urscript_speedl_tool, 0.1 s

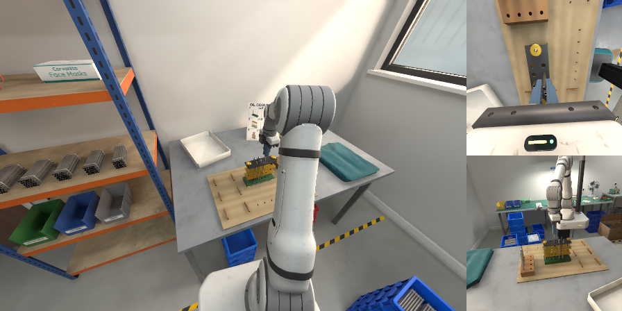R 172 513 633, 0 100 0, 36 0 -93, 7. Base. Camera 1559, 0 64 77, 100 0 0

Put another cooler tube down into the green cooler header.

speedl(in_tool([-0.002, 0.003, 0.118, 0.00, 0.00, 0.00]), a=5)
rq_move(254)
set_base([0.000, 0.000, 0.00])
